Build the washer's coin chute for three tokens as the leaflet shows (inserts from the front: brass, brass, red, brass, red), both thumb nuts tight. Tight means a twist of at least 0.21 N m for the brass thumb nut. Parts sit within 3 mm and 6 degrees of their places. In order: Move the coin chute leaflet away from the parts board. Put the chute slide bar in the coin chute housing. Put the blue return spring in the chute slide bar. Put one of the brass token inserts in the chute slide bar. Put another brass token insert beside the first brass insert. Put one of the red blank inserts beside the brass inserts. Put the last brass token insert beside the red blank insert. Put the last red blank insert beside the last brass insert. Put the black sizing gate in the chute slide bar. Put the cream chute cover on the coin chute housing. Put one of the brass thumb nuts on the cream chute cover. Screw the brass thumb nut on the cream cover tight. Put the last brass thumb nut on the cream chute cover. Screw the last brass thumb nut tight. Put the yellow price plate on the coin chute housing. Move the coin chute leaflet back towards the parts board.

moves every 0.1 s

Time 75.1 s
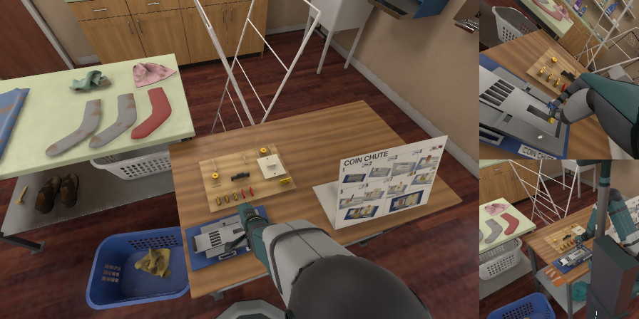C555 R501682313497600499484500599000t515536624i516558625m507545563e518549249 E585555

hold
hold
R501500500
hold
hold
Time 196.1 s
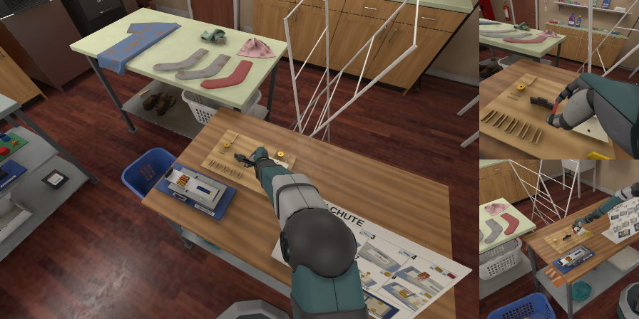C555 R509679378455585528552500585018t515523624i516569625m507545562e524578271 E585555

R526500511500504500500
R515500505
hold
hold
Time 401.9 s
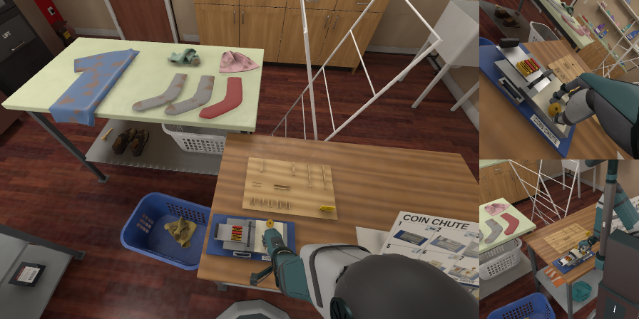C555 R521688294500600500496500600007t503530625i527558626m507545571e527548249 E585555

Rt513511497i494490496
Rt513513496i494490495
Rt512514496i494489495
Rt511515495i495488495
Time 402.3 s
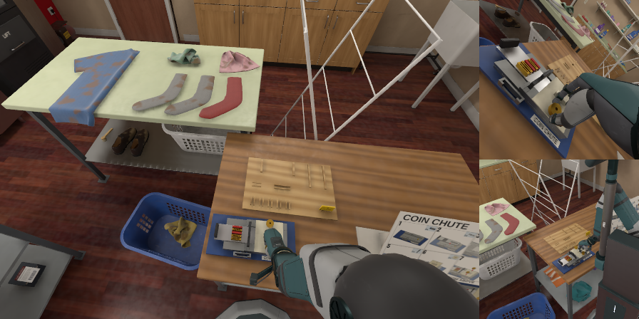C555 R521688294500600500496500600012t510526625i520562626m507545571e527548249 E585555

hold
Rt504501499i497501500
Rt502498500i498504500
Rt502497500i499505500
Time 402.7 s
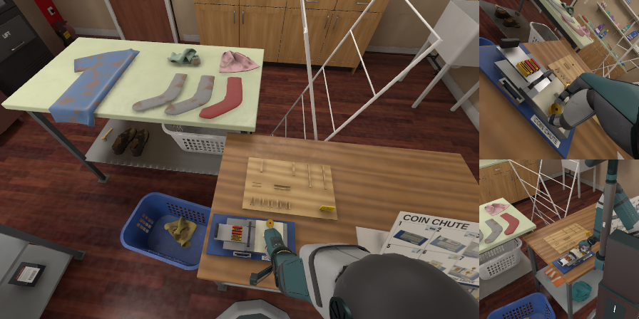C555 R521688294500600500496500600016t514524624i516565626m507545571e527548249 E585555

Rt498498500i502504500
Rt491500500i508500500
Rt486505500i513496500
Rt486508500i513492500
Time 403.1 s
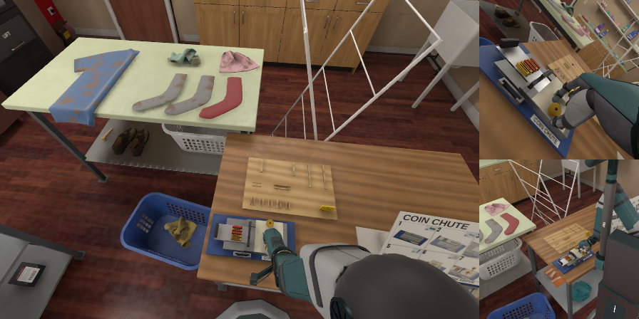C555 R521688294500600500496500600017t506524624i524566626m507545571e527548249 E585555

Rt492509499i507492499
Rt502511499i499490498
Rt509513499i493487497
Rt512514498i493487496
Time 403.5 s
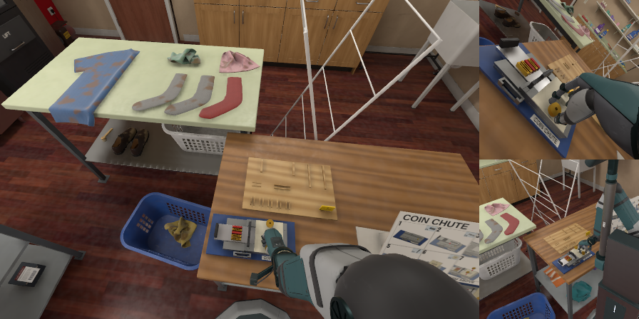C555 R521688294500600500496500600003t499532624i529557625m507545571e527548249 E585555

Rt513509500i494490497
Rt513509499
Rt513509499i494491496
Rt514510497i494491495
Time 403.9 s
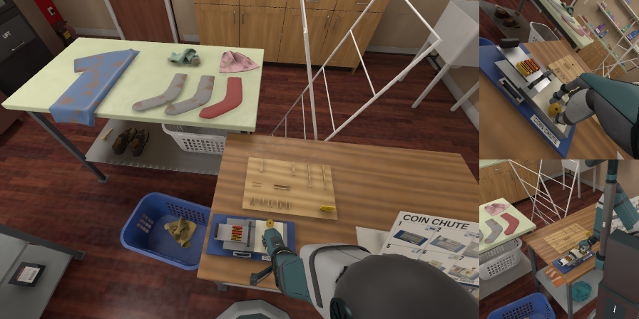C555 R521688294500600500496500600006t502531624i526558626m507545571e527548249 E585555

Rt514511497i493490495
Rt515512496i494490495
Rt515513497i494489496
hold
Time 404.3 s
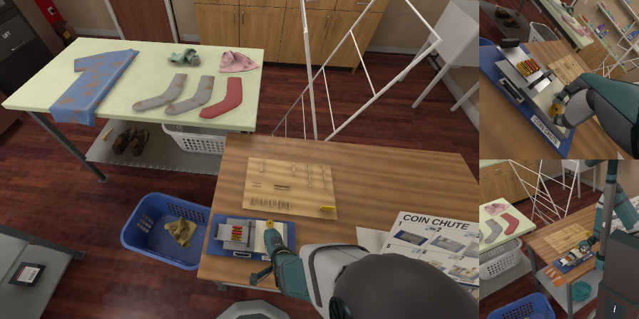C555 R521688294500600500496500600010t505528624i519561626m507545571e527548249 E585555

Rt514514496
Rt508497500i497504500
Rt507495500i498506500
Rt504496500i500506500
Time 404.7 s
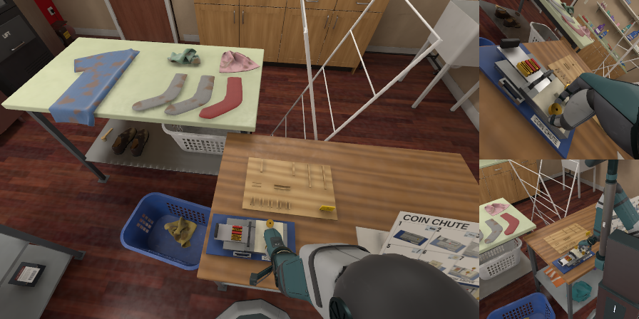C555 R521688294500600500496500600016t513524624i515565626m507545571e527548249 E585555

Rt496499500i506502500
Rt489503500i512498500
Rt486507500i514494500
Rt489508500i510492500
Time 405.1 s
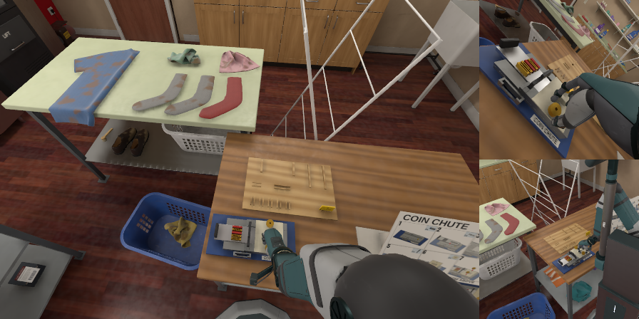C555 R521688294500600500496500600012t501527624i529563626m507545571e527548249 E585555

Rt498509500i502491499
Rt507512499i495488497
Rt511514499i492486496
Rt513509500i494491497
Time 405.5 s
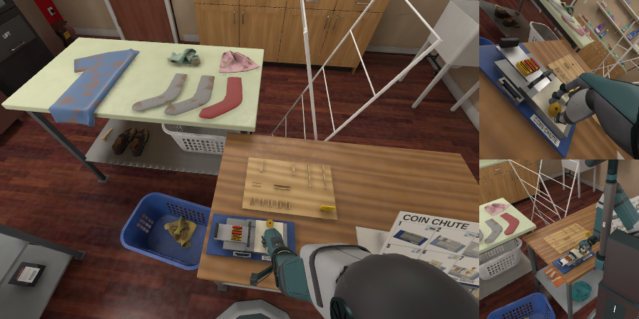C555 R521688294500600500496500600002t500533624i528556625m507545571e527548249 E585555

Rt512508499
Rt513509499i494492496
Rt514509498
Rt515510498i494491496
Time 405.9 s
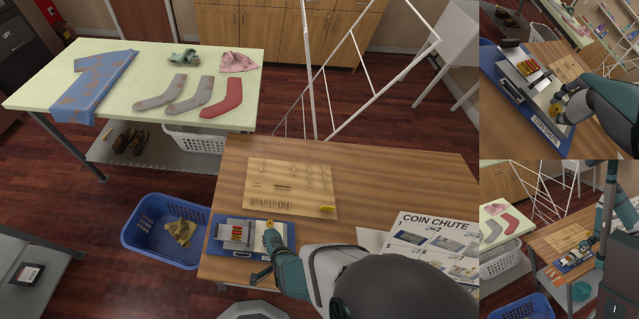C555 R521688294500600500496500600005t500531624i525557625m507545571e527548249 E585555

Rt516510497i494491496
Rt517511497i494491496
Rt517512497
Rt517513497i497489496
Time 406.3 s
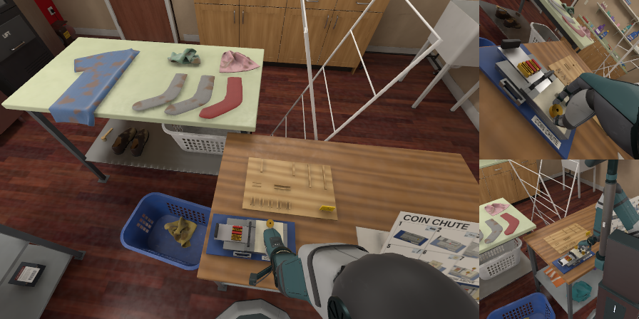C555 R521688294500600500495500600009t501528623i519559625m507545571e527549249 E585555

Rt514512498i498491497
Rt513505500i498498499
Rt513496501i498507500
Rt513495501i498508500
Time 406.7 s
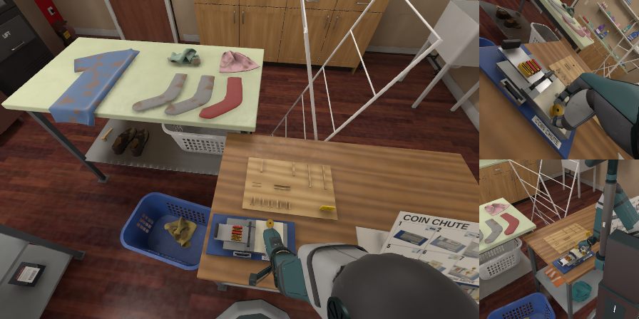C555 R520688294500600500495500600015t510525624i516564625m507545571e527549249 E585555

hold
hold
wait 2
Rm500500501
Rt501501501i500502500m500499503
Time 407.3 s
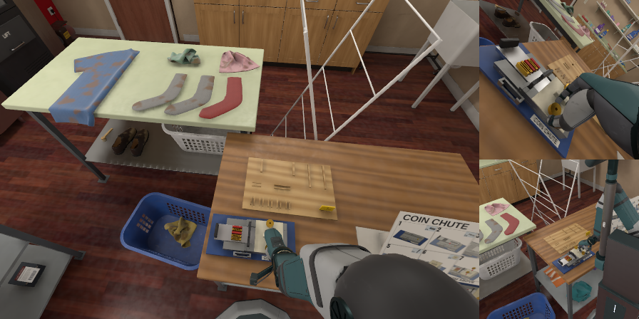C555 R521688294500600500496500600019t514523624i515568625m507544571e527548249 E585555

Rm500499504
Rt501504500i500495500
Rt500506500i499495500
Rt500506500i500495500
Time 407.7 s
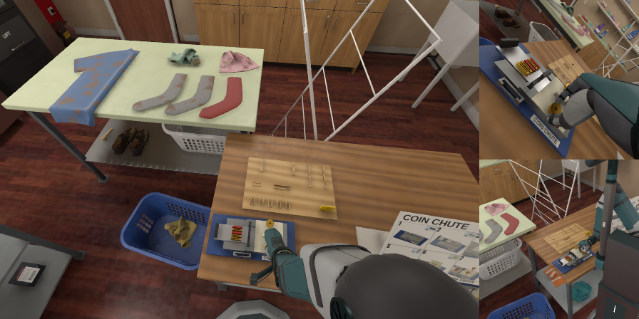C555 R521688294500600500496500600014t515525624i515565626m507543574e527548249 E585555

Rt500499500i500495500
Rt500502499i500497499
Rt501508498i501493498m500500498
Rt501514497i502489497m500500497
Rt501515496i502488496
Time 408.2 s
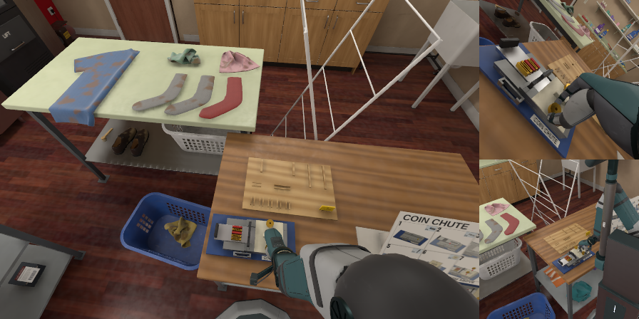C555 R521688294500600500496500600011t515527624i515563625m507544572e527548249 E585555

Ri502487496m500500497
R500500500m500500497
Rm500500497
Rm500500497
hold
Rm500500497
hold
Rm500500497
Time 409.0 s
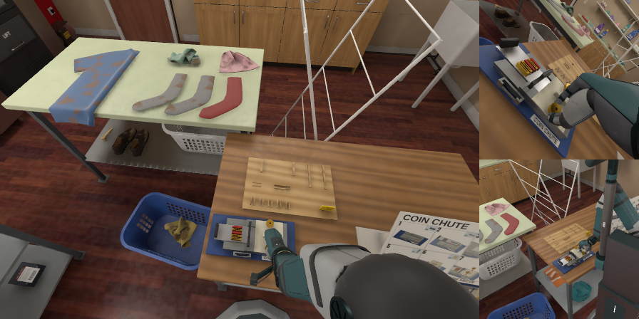C555 R521688294500600500496500600011t515527624i515563625m507544566e527548249 E585555

hold
Rm500501498
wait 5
Rt500507498i501493498m500500501
Rt500496500i500504500m500500502
Rt498496500i501505500m500500503
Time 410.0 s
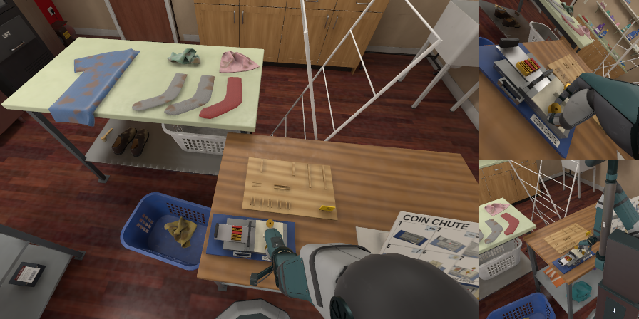C555 R521688294500600500496500600015t515525624i515565625m507545565e527548249 E585555

Rt493498500i507503500m500500503
Rt487502500i512498500
Rt485506500i514494500m500500502
Rt490508500i509492500
